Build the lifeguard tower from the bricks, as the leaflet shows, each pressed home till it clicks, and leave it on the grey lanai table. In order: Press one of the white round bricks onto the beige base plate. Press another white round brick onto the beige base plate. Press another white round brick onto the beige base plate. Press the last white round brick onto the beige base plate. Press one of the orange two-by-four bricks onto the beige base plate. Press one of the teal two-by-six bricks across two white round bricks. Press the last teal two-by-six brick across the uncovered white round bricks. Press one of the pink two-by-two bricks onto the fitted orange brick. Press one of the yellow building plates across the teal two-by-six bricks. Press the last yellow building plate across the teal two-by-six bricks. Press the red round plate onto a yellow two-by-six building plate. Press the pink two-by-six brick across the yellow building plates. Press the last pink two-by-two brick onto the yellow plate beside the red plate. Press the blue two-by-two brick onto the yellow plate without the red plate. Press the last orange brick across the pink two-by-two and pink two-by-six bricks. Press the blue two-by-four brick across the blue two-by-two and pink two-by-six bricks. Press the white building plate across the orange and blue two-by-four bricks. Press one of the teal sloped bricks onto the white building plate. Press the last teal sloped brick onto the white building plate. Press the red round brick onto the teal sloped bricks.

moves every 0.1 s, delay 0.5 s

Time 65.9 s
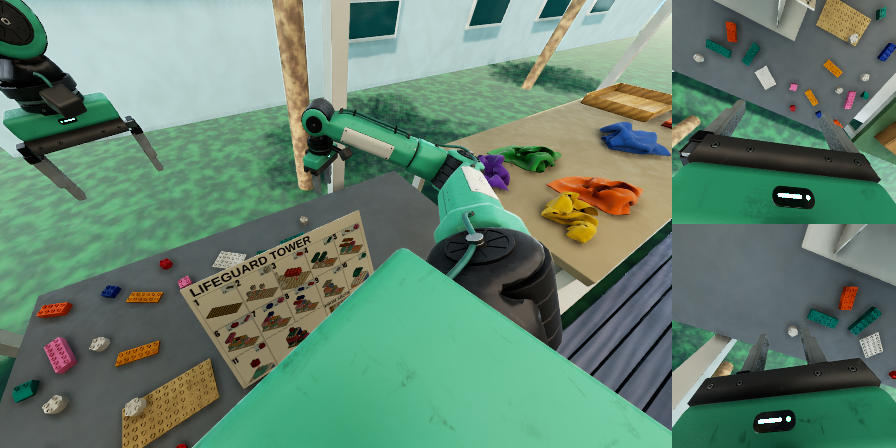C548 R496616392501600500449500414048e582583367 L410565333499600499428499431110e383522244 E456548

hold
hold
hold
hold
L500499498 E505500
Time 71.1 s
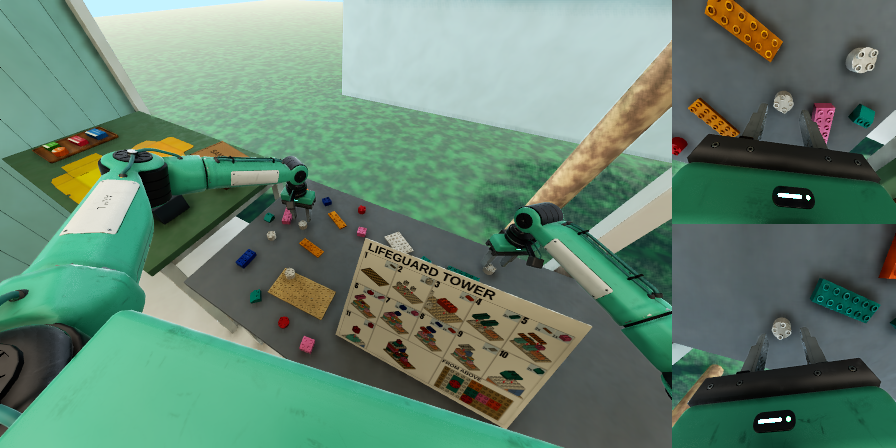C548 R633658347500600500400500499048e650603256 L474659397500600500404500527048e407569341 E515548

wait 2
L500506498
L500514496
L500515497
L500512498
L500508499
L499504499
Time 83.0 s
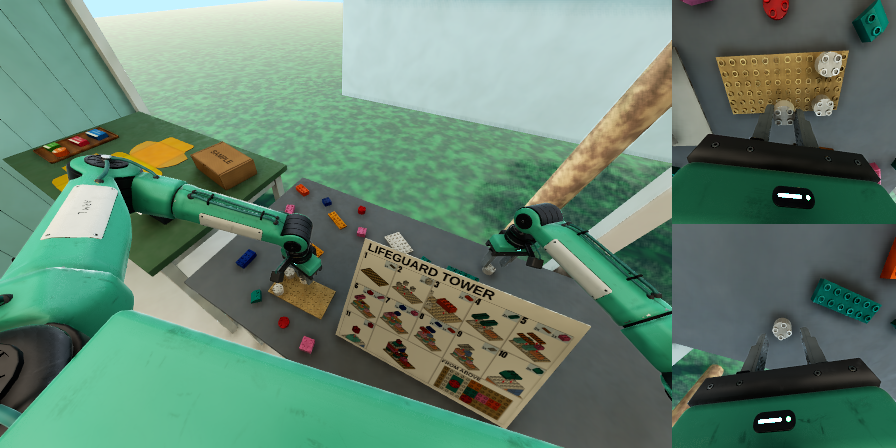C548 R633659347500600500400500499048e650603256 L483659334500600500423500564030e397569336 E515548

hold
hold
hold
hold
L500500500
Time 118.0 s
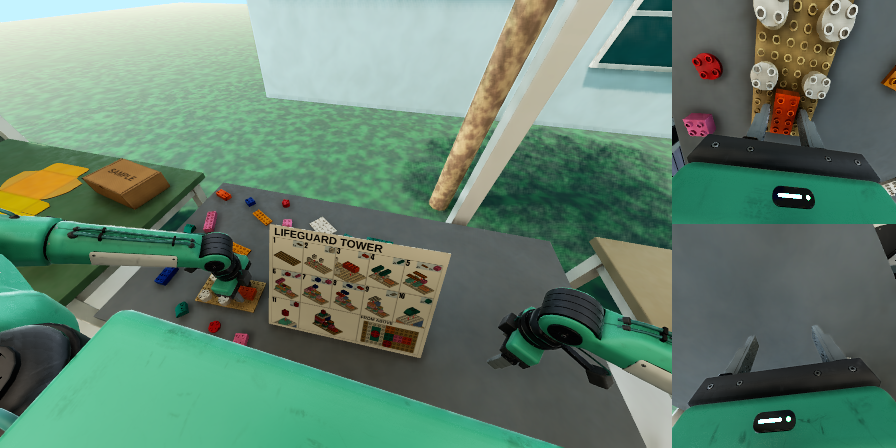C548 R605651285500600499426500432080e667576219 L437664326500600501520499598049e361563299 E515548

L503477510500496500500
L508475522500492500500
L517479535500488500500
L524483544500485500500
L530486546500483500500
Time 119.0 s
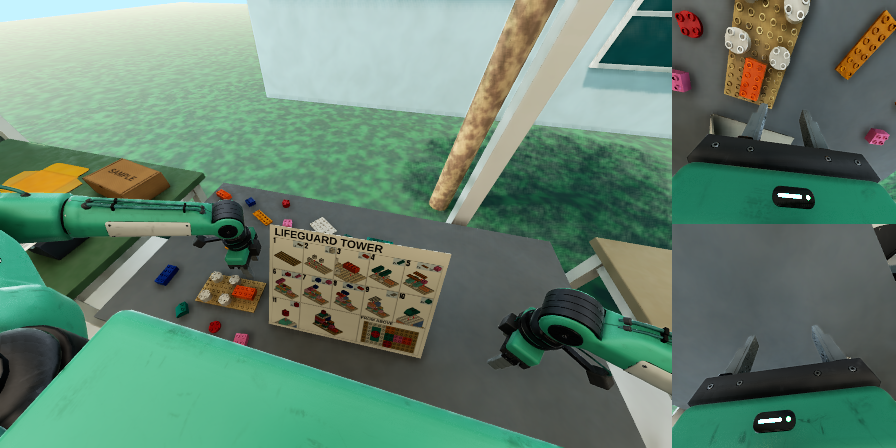C548 R605651285500600500426500432080e667576219 L445651343500600501499499600049e365561306 E515548

L548496528501482500500e546499533
L549497523500481500500
L551498518500481500500
L552501513500480500500
L552506506501479499500
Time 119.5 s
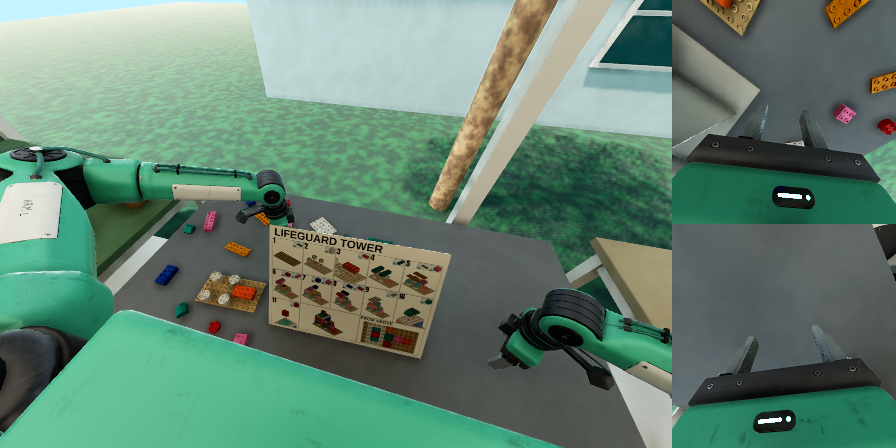C548 R605651284500600500426500432080e667576218 L467646364500600500467500594049e384560328 E515548

L549511498501478499500e546510515
L538516492500480500500e537511510
L527521490500484500500e528513506
L514522492501491499500
L504519496501497499500
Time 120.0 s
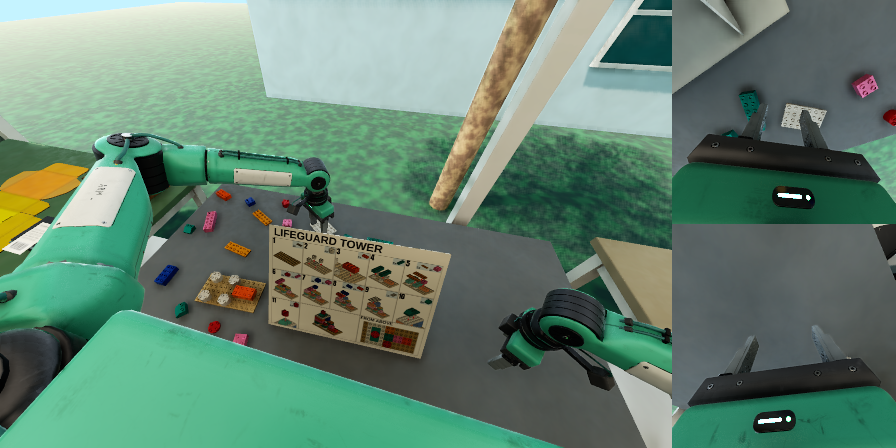C548 R605651284500600500426500432080e667576218 L495646375499600499434500575049e410561343 E515548

L499512498
L499505499500500500500
L499502499
hold
hold
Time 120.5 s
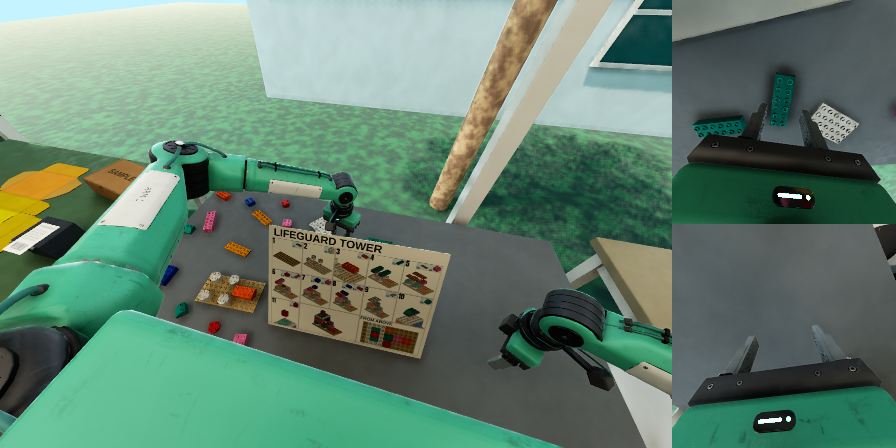C548 R605651284500600500426500432080e667576218 L511657372500600500416500554049e427568348 E515548

hold
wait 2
L498499500
hold
hold
L499499499
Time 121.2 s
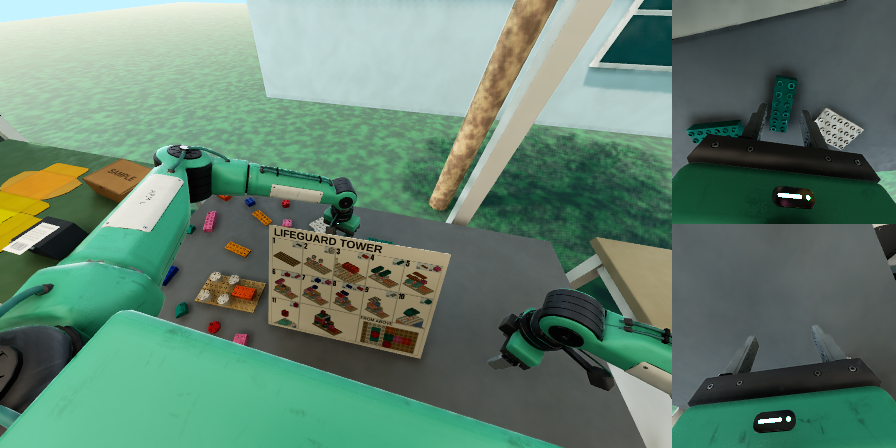C548 R605651284500600500426500432080e667576218 L511660372500600500416500554049e428570348 E515548

hold
L500500499
L502504499500499500500
L504508500
L503511500500499499500
L501513499
L499510499
L499505500
L499501500
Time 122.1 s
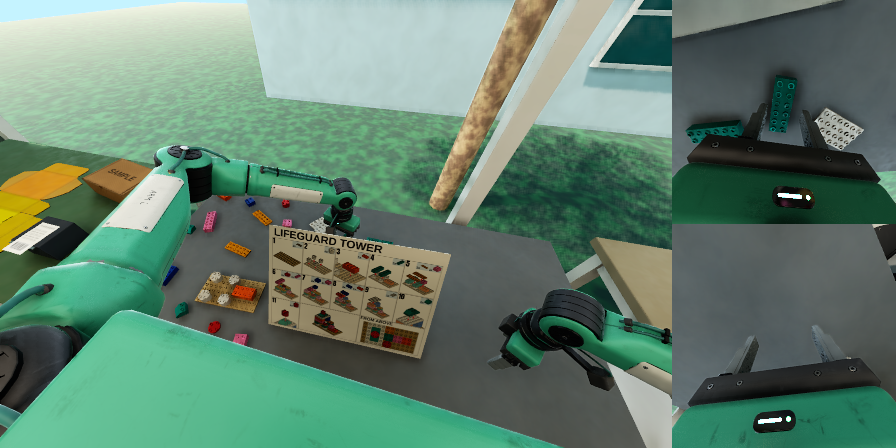C548 R605651284500600500426500432080e667576218 L511660372500600500416500554049e428571348 E515548

hold
L499499499500500500460
L499499499500500500460
L499499499501500500460
L499499499501500500490
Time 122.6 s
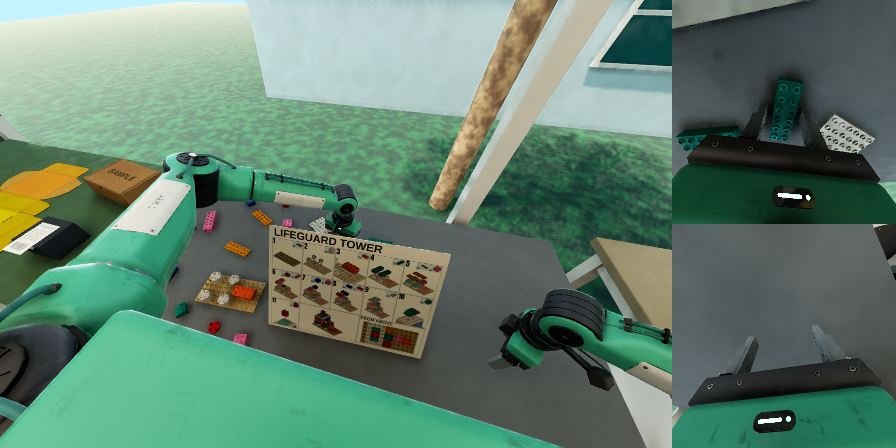C548 R605651284500600500426500432080e667576218 L512666372500600500415500553049e430574348 E515548

L499500499500500500490
L499500500500500500490
hold
hold
hold
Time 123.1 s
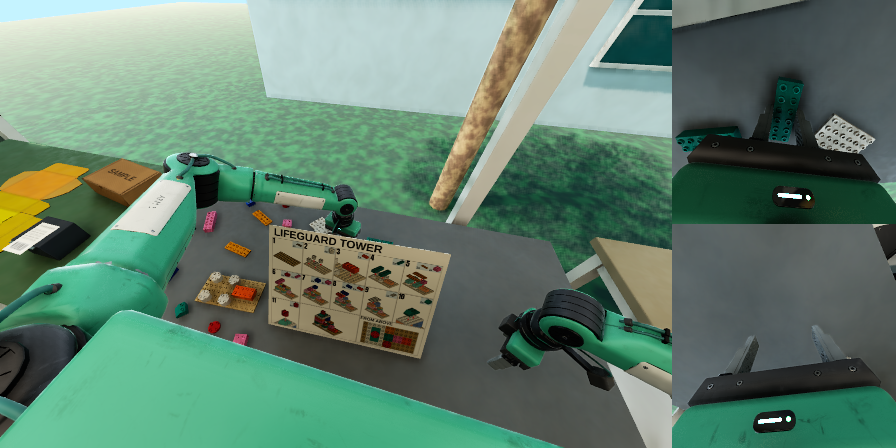C548 R605651284500600500426500432080e667576218 L512666372500600500415500553031e430574348 E515548

hold
L499491499
L498481500
L491472502500499500500e489484500
L481469503499498500500e480480498
L465471506499497500500e468480494
L450476508500496500500
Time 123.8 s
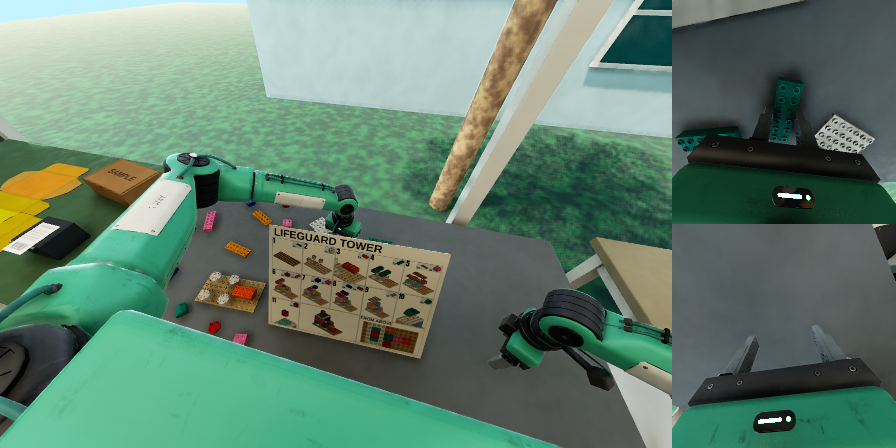C548 R605651284500600500426500432080e667576218 L512666372500600500415500553031e430574348 E515548

L442480505500495500500
L440483502500495500500
L440487496500494500500e453490477
L440488492500494500500
L442490486500495500500
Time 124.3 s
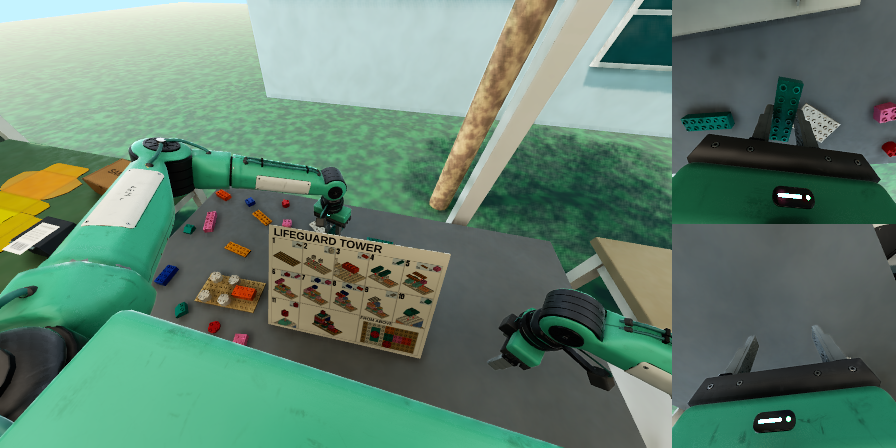C548 R605651284500600500426500432080e667576218 L504653374500600500414500550031e420565347 E515548

L443492481499495500500
L444494476499494501500
L446495472500494501500
L448497468500495500500e460497454
L450500465500495500500e464498451
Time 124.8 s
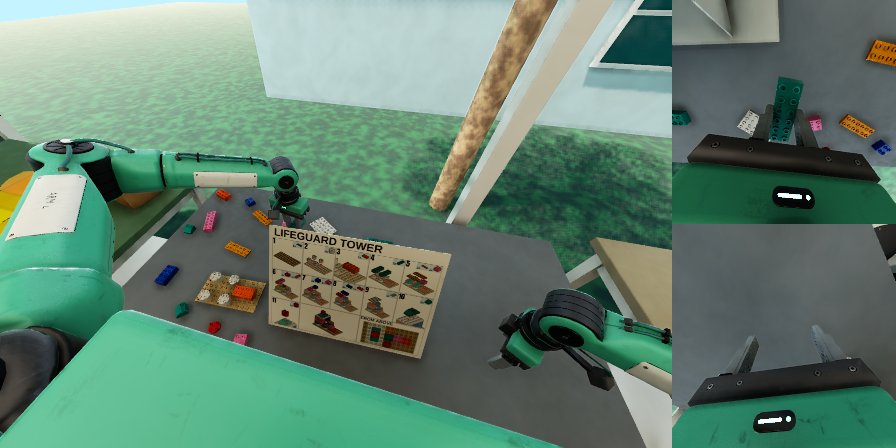C548 R605651284500600500426500432080e667576218 L472644374500600501409500541031e392560334 E515548

L452503462500495500500
L454504460499495500500
L456507458499495501500
L458511458500496501500
L464515463500497500500
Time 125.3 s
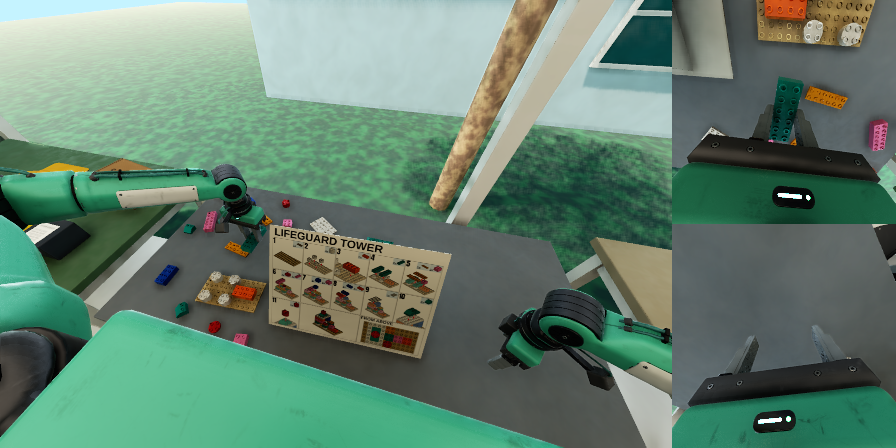C548 R605651284500600500426500432080e667576218 L439641358501600500405500531031e368558310 E515548

L472518469500497500500
L484521481
L494521493
L499516498
L500509499
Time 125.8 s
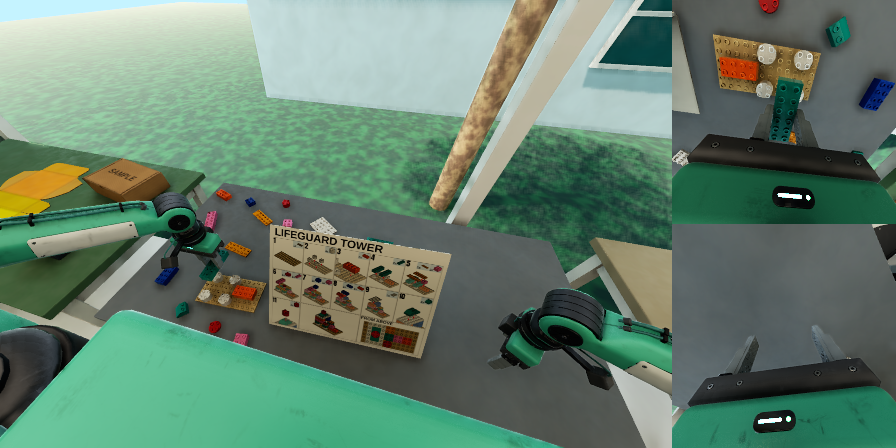C548 R605651285500600500426500432080e668576219 L415645337500600500403500522031e352559279 E515548

L500504499
hold
hold
hold
hold
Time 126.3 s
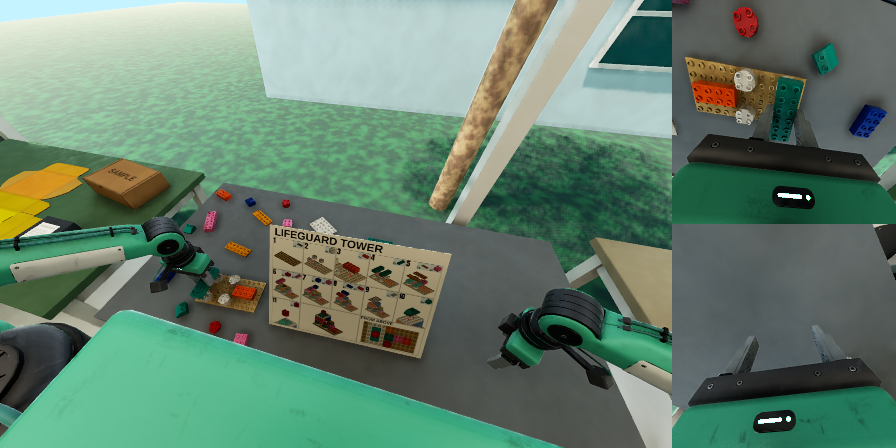C548 R605651285500600499426500432080e668576219 L409656330500600500402500520031e350559271 E515548

hold
hold
L501500499
hold
hold
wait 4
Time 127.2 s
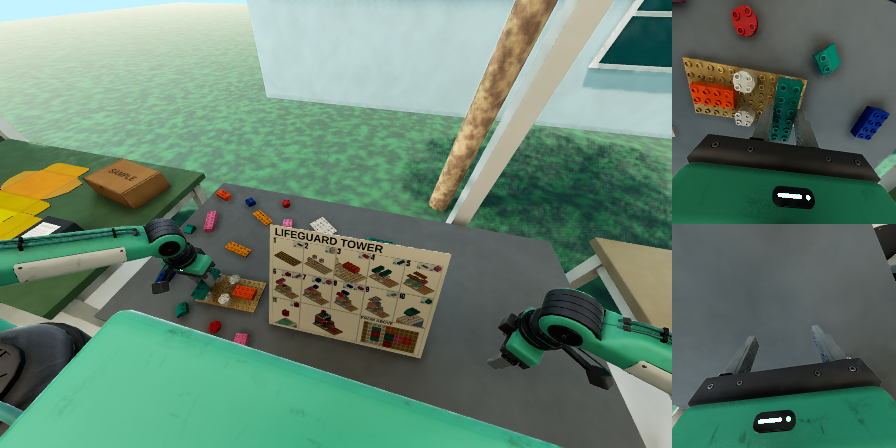C548 R605651285500600500426500432080e668576219 L409657330500600500402500520031e350559272 E515548

L501499500500499500500
L501499501
L501501502
L501504502
L500505501
L500505501
L500507500
L500511500
L500515500
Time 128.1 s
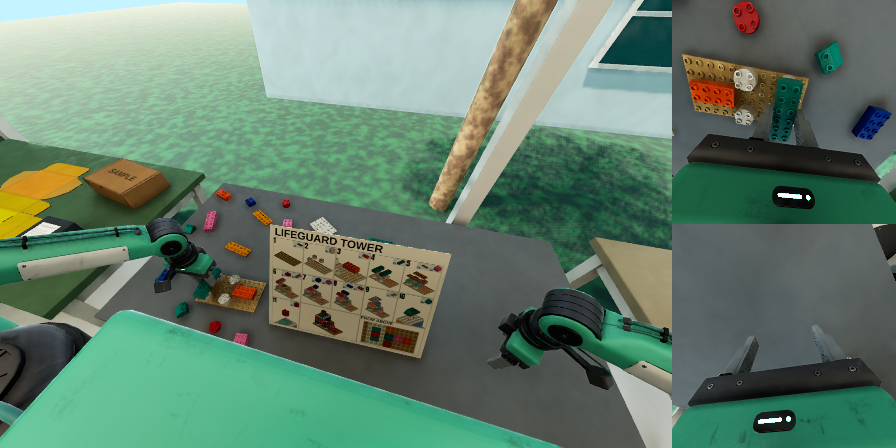C548 R605651285500600500426500432080e668576219 L410657331500600500402500520031e351559273 E515548

L500517500
L500517499
hold
hold
hold
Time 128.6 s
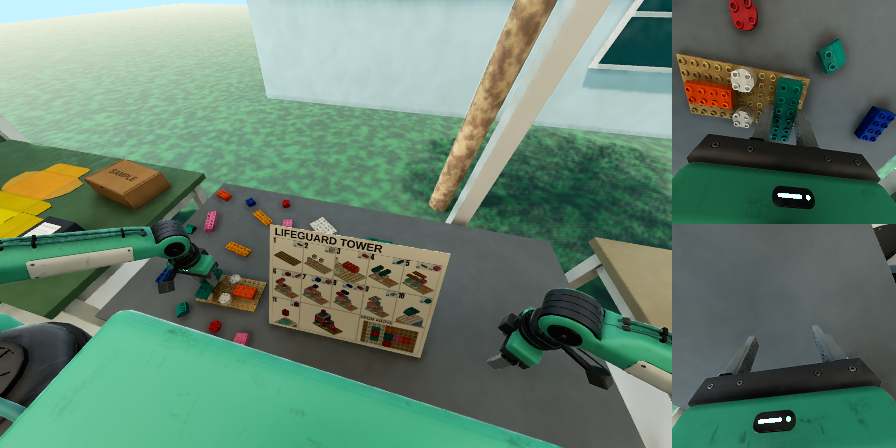C548 R605652285500600500426500432080e667576220 L409660332500600500402500520031e351559276 E515548

L500508499
L500501499500500499518
L500499499
hold
L500498498500500500500
L500497498
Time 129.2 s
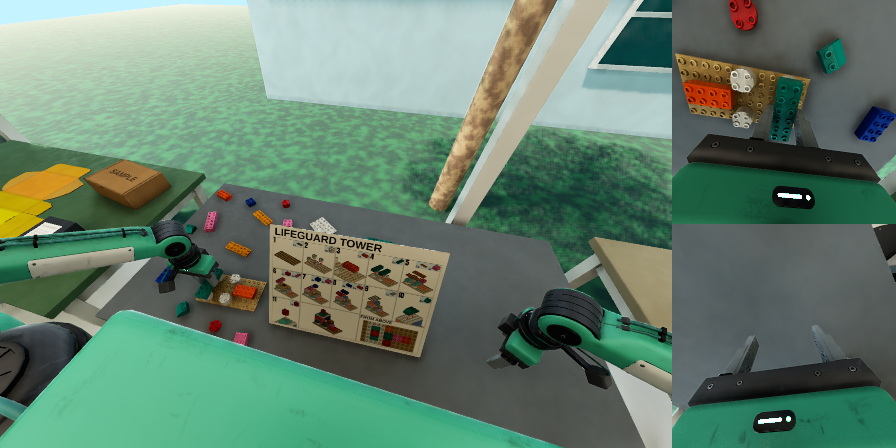C548 R605652285500600500426500432080e667577220 L409659332500600501402499520031e351559277 E515548

L500490499
L502482501500501500500
L508478509500505500500
L516479518500511500500
L528484528500517500500
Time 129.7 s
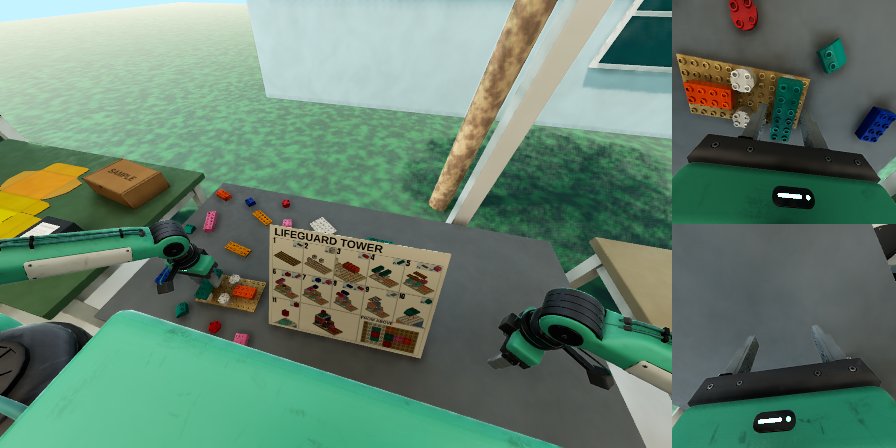C548 R605651285500600500426500432080e668576219 L410659331500600500402500520049e351559275 E515548

L539489533500521500500
Re500500501 L546492532500522500500e523500557
L549494529500522500500
L550495526501521500500
L552497521501520500500
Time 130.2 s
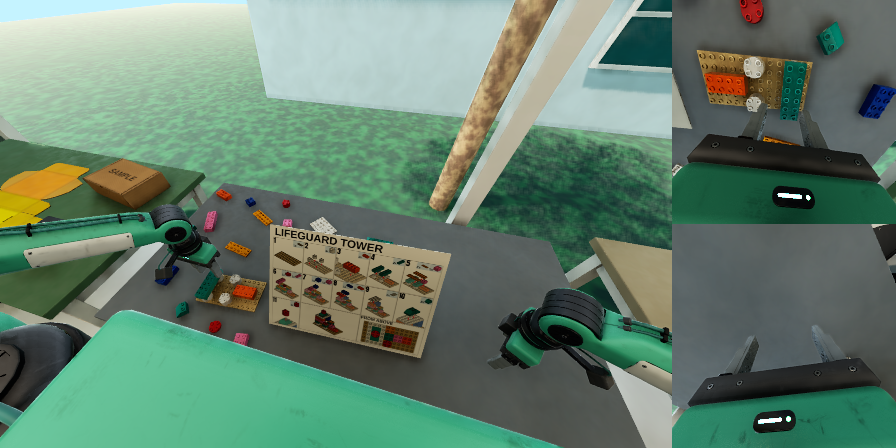C548 R605651285500600500426500432080e668576219 L415650337500600500405500531049e351559276 E515548

L554498519500520500500
L555499517500520500500e542498548
L556500515500519500500
L557499514501518499500
L557500512501518499500
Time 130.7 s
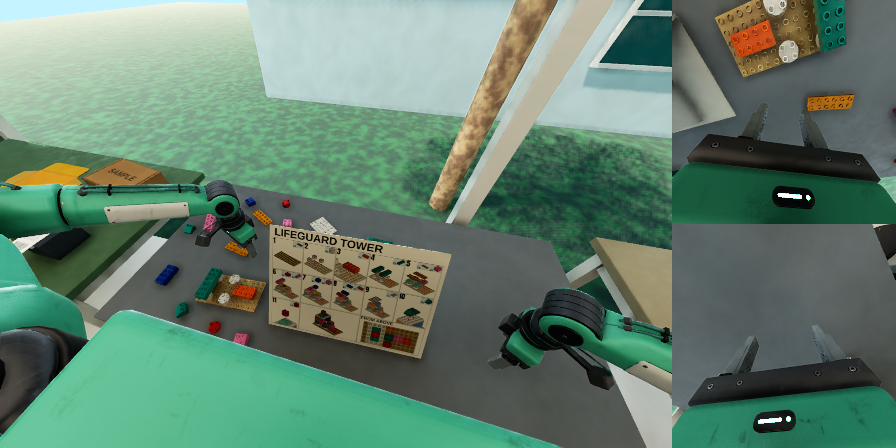C548 R605651284500600500426500432080e667576219 L440647353500600500425500567049e364559305 E515548

L557501510500518500500e550503533
L558502509500518500500e555501531
L559502509501517500500
L559503508501516499500
L558504507500516499500
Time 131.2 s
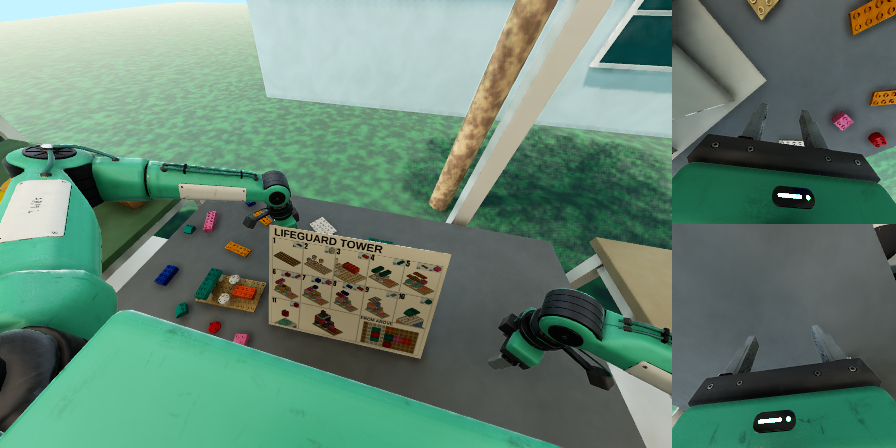C548 R605651284500600500426500432080e667576219 L471647363500600500454500589049e387560330 E515548

L558504507500516500500e557508514
L559505507501515499500e560507511
L559507506501515499500e561509507
L557508506500515500500e558511502
L550508506500514499500
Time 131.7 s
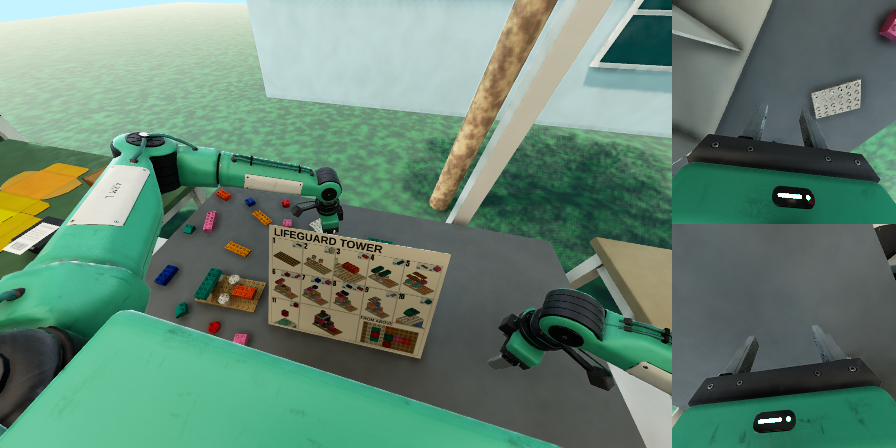C548 R605651284500600500426500432080e667576218 L504649368500600500486500599049e415562345 E515548

L541510505501512499500
L525512503501507499500
L512513502501503499500
L503510501
L500505500
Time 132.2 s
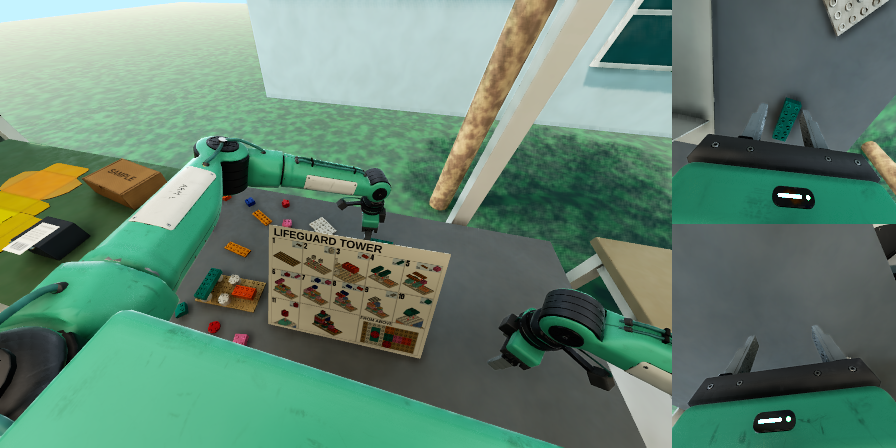C548 R605651284500600500426500432080e667576218 L536653372499600499515501599049e448567350 E515548

L499502499500500500500
hold
hold
hold
hold
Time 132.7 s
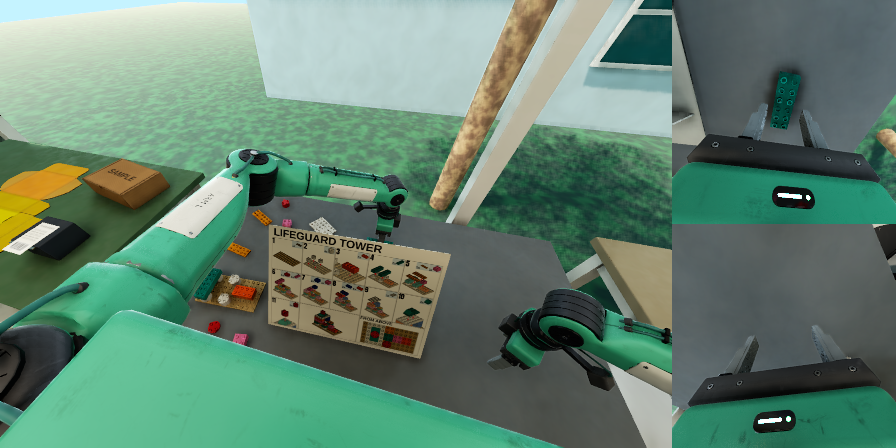C548 R605651284500600500426500432080e667576218 L546659373500600500525500597049e461573349 E515548

L498499500
L497499500
hold
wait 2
L498506499500501500500
L497514498500502500500
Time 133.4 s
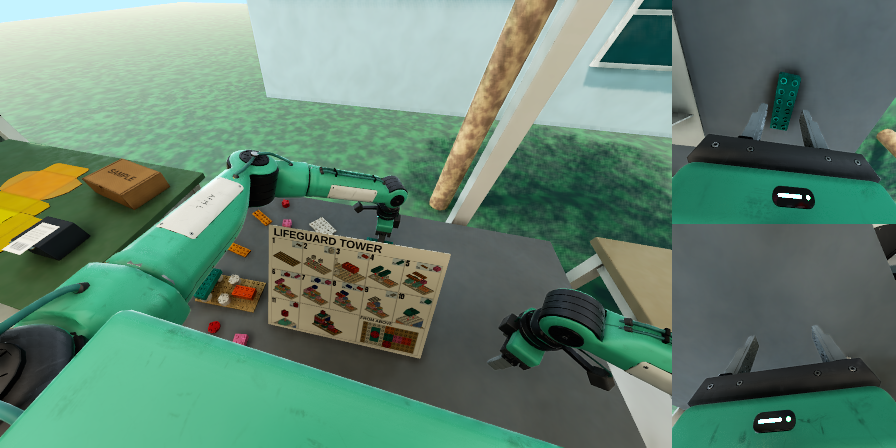C548 R605651284500600500426500432080e667576218 L546659373500600500525500597049e462573349 E515548

L497514498
L498509499e504503499
L499505499
L499503500
hold
L499499499
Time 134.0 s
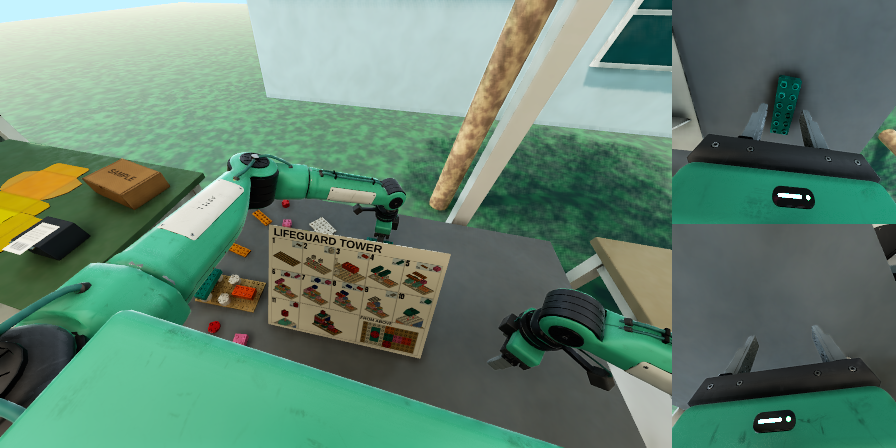C548 R605651284500600500426500432080e667576218 L545663373500600499526501596049e461575348 E515548

L499499499501500500460
L499499499501500500460
L499499499500500500462
hold
hold
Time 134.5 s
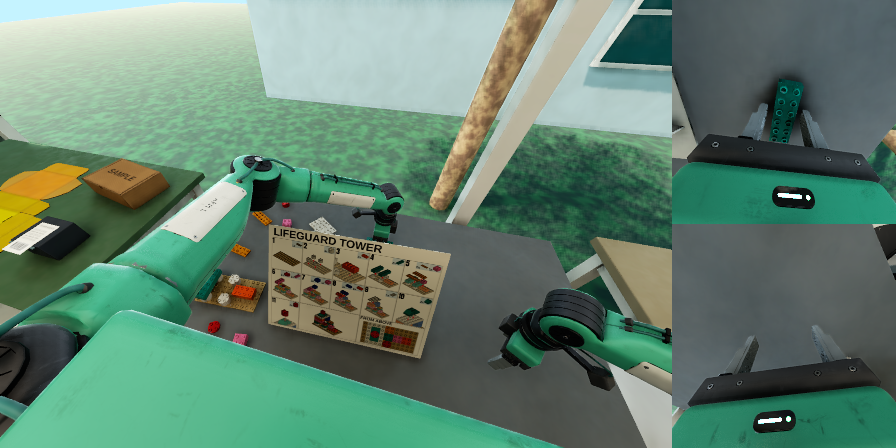C548 R605651284500600500426500432080e667576218 L545666373500600500527501596049e462576348 E515548

hold
L499490499
L499480499500501499500
L494470499500504499500
L486466498500507500500
L471469496500514500500e470479505
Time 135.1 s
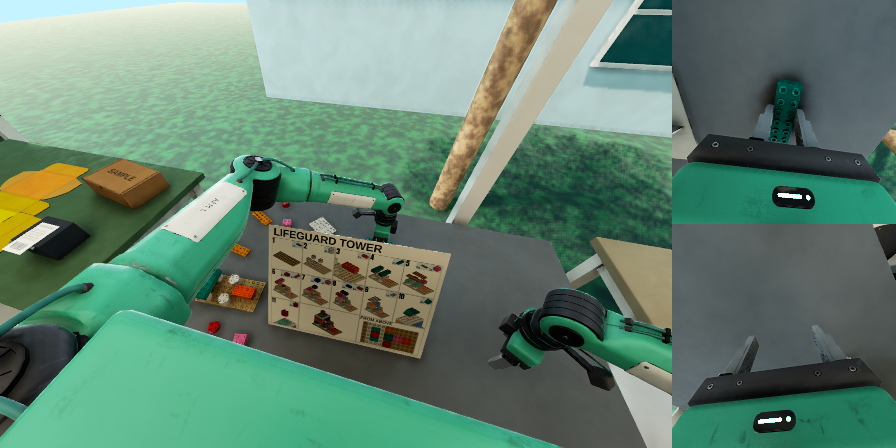C548 R605651284500600500426500432080e667576218 L545666373500600500527500596031e462576348 E515548

L457477494500520500500e460482504
L449485494500523500500e453486501
L446492493499523501500e453489498
L446496493499523501500
L447497493500523500500
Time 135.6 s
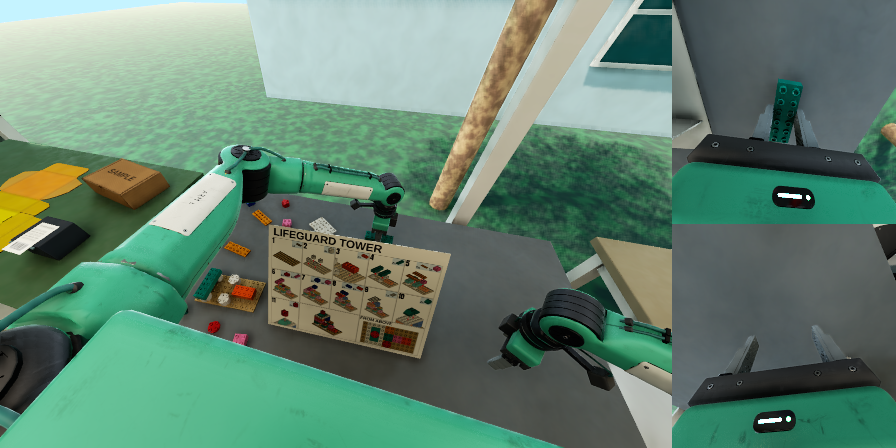C548 R605651284500600500426500432080e667576218 L543655373500600500532500595031e457570350 E515548

L446499493500523500500
L447501493500523501500e455495487
L454502494500521501500e462495487
L463502495500517500500e469496488
L475501496500513500500e479499491
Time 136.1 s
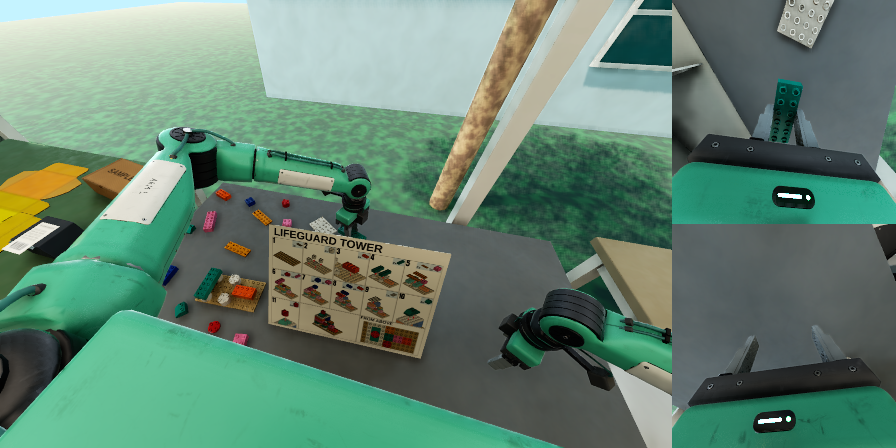C548 R605651284500600500426500432080e667576218 L517647370500600500568500574031e431561349 E515548

L484500498500509500500e489499495
L492500499e496499498
L498500499500501500500e500501500
Le502501501
hold
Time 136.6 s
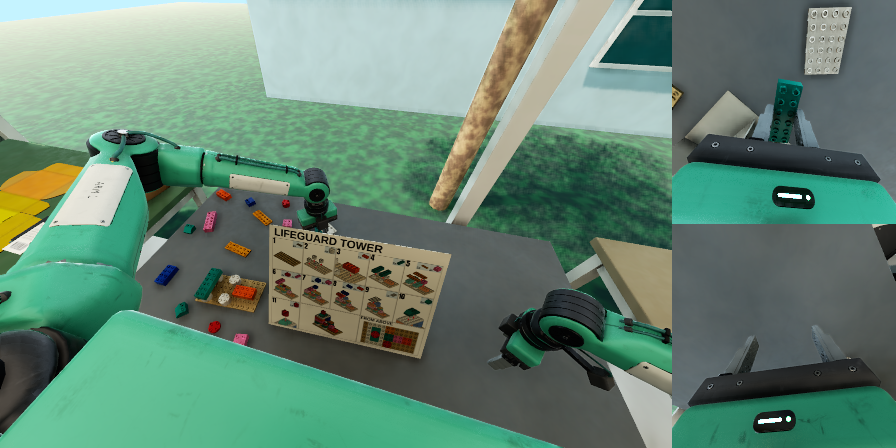C548 R605651284500600500426500432080e667576218 L491648366500600501591500541031e407559342 E515548

hold
L499499499
B499502499
B497507495
B493514490
L498499499500500500500 B489521485
B486529481
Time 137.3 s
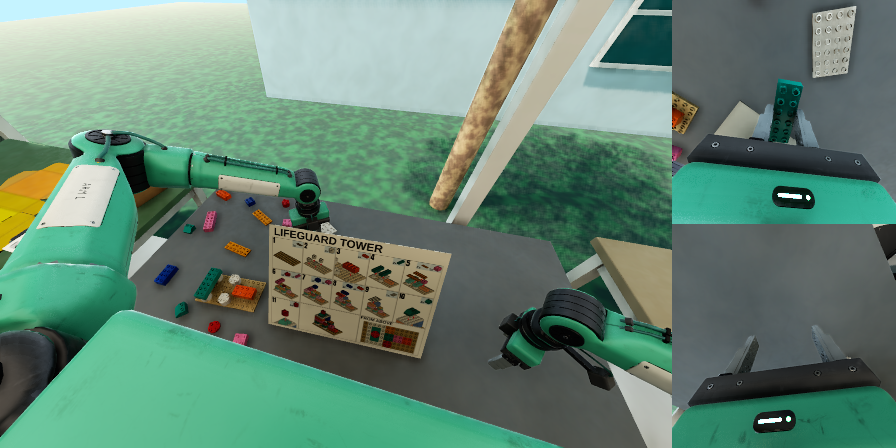C548 R605651284500600500426500432080e667576218 L487648366500600500594500533031e404559341 E515548

B483536477
B480542473
B478547469
B476552465
B474555463
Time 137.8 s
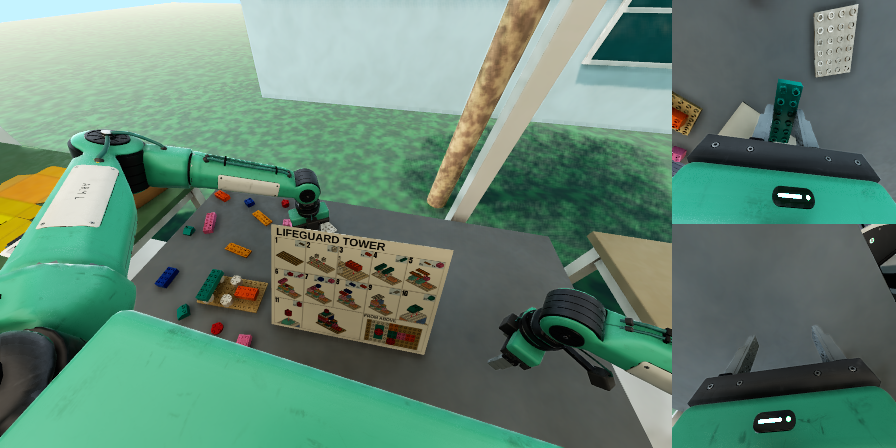C548 R605651284500600499426500432080e666576218 L486648366500600500594500533031e403559340 E515548

B472559461
B471562460
B471563458
B471563458
B471563458
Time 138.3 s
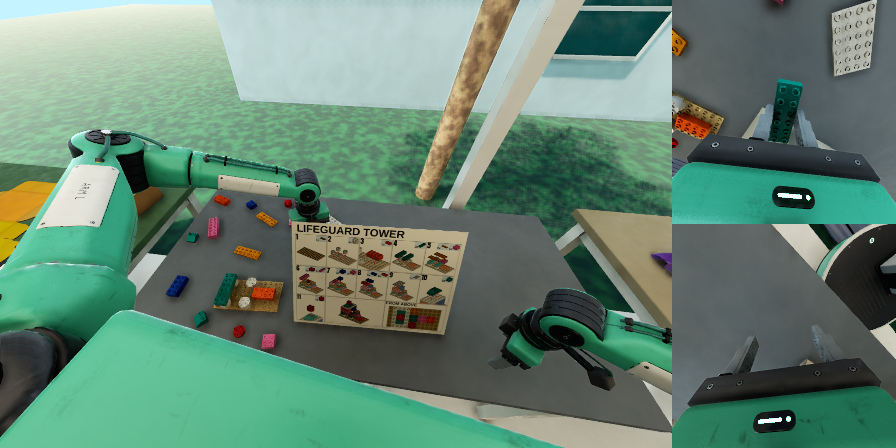C548 R605651284500600500426500432080e664576215 L487648366500600500594500533031e402559341 E515548

B472562459
B473559461
B474556463
B475552466
B478548468
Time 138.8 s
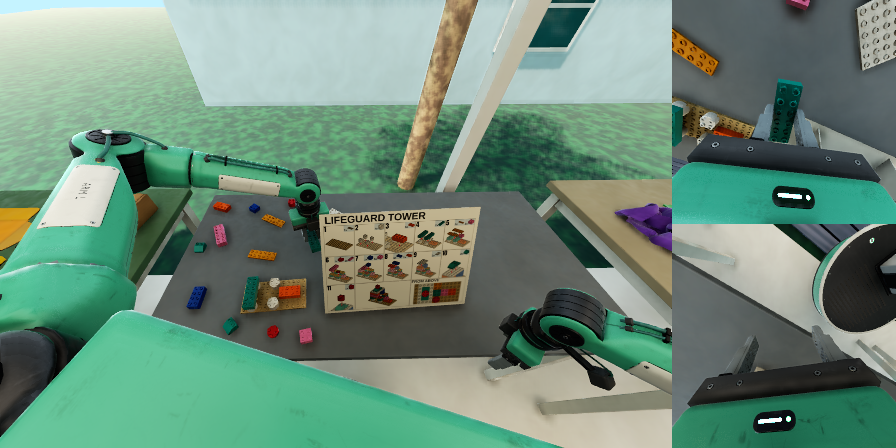C548 R605651284500600500426500432080e667576219 L487648366500600500594500533031e404559341 E515548

B480542472
B483536476
B486529481
B489522485
B492515490
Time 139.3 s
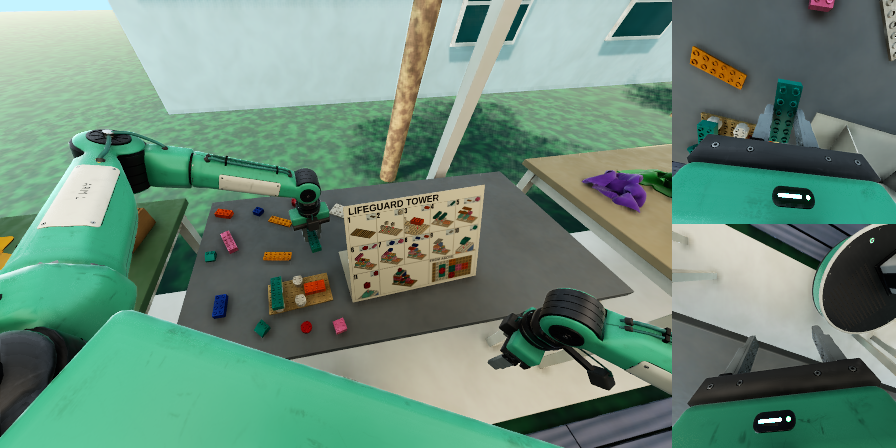C548 R605651284500600500426500432080e668576219 L487648366500600500594500533031e404559341 E515548

B496507495
hold
hold
L501498491
L501496482
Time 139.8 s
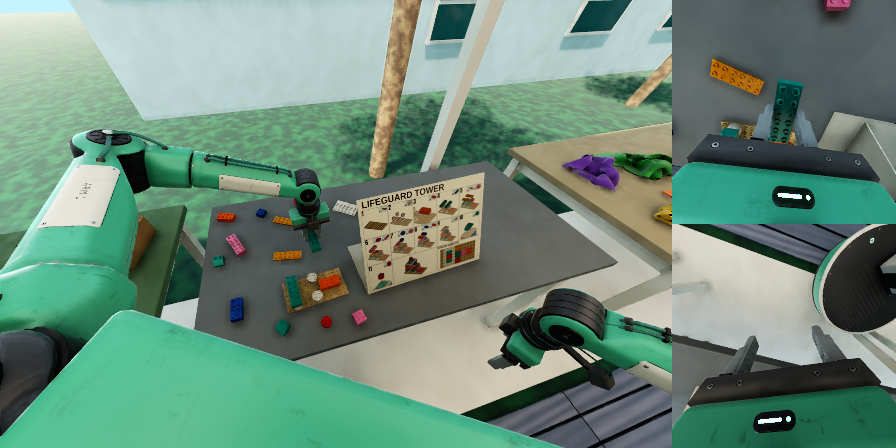C548 R605651284501600500426500432080e668576219 L487648366500600500594500533031e405559341 E515548

L502495472
L504496463
L506497453
L506499448e505499502
L506505451e509502504
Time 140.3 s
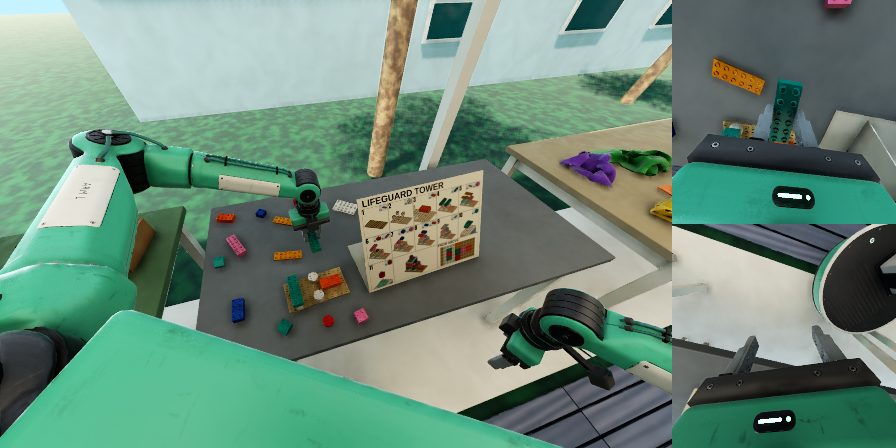C548 R605651284500600500426500432080e667576218 L487648366500600500594500533031e403559340 E515548

L505511460e511510504
L502517476
L500518491500500500500
L499515498
L499509500
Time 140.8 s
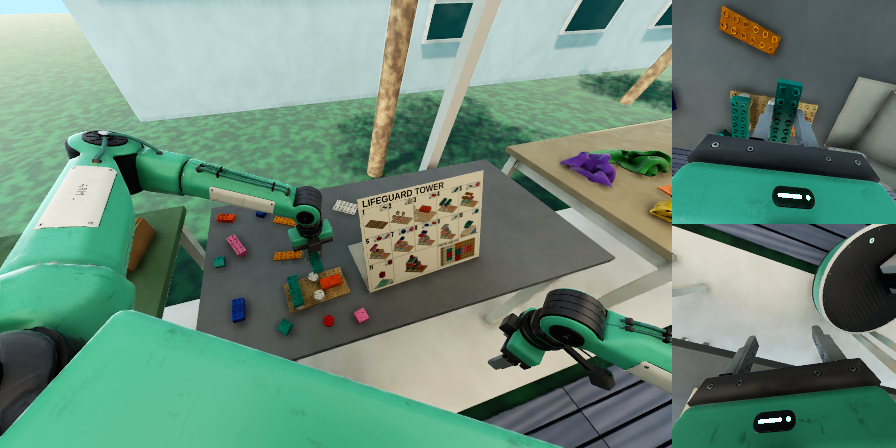C548 R605651284500600500426500432080e667576218 L490646343500600501594500533031e403558340 E515548

L499504499
L500502499
hold
hold
hold
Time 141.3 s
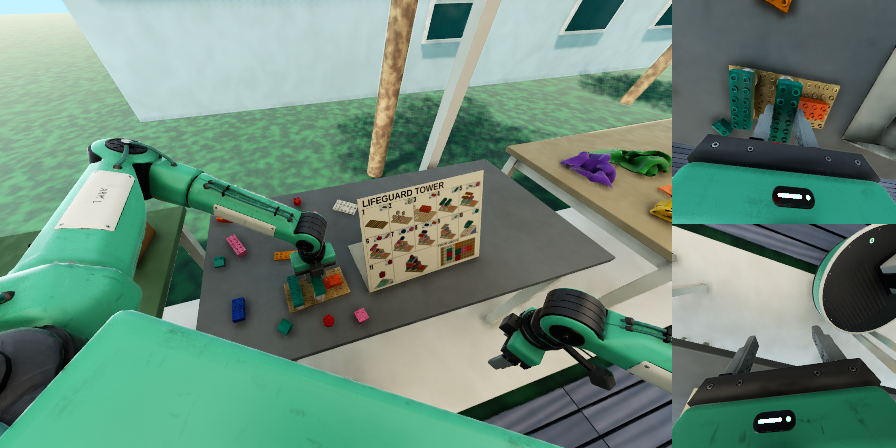C548 R605651284500600500426500432080e667576218 L492654332500600500594500533031e406564342 E515548

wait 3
L497500499
L496501498
L498503497
L500504497
L500505498
L500505498
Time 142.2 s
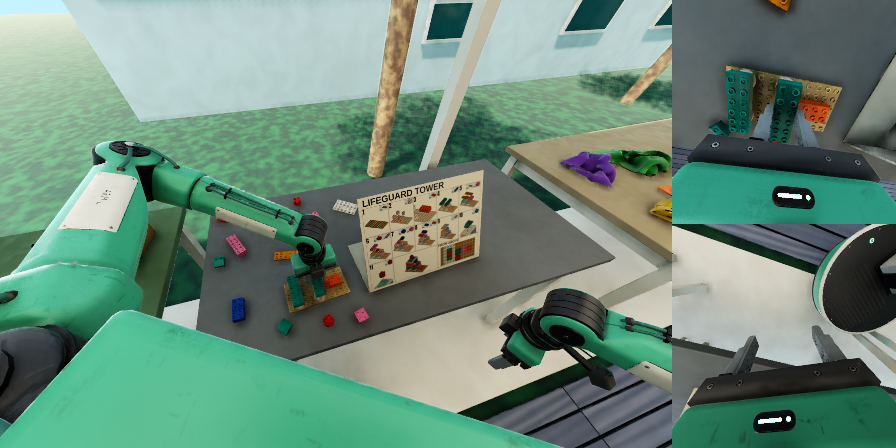C548 R605651284500600500426500432080e667576218 L492656332500600501594500533031e407565342 E515548

L500508498
L500512498
L499516499
L499518499
hold
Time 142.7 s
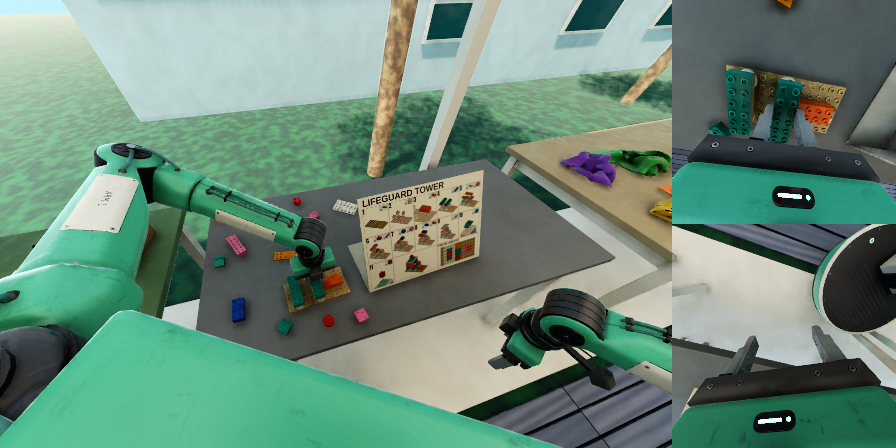C548 R605651284500600500426500432080e667576218 L491658331500600501594500533031e406566342 E515548

hold
L499508499
L499501499499500500518
L499499498
hold
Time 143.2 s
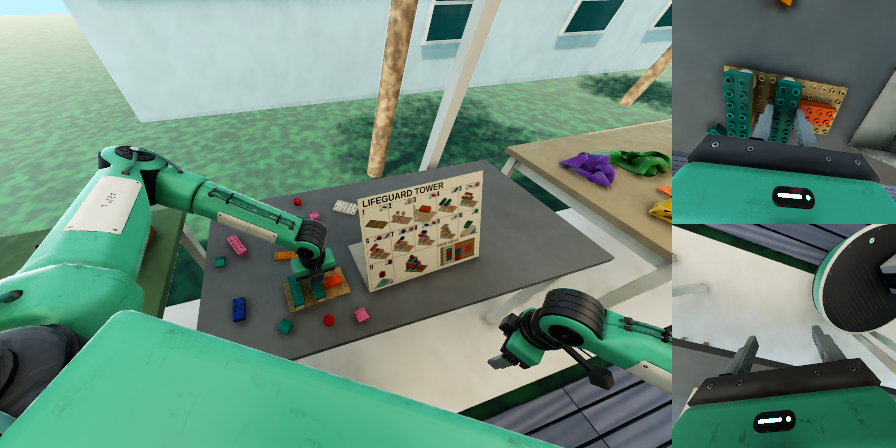C548 R605651285500600500426500432080e667576220 L491659332500600501594500533031e407567343 E515548

hold
L499497499
L500491500
L501484499
L508477493
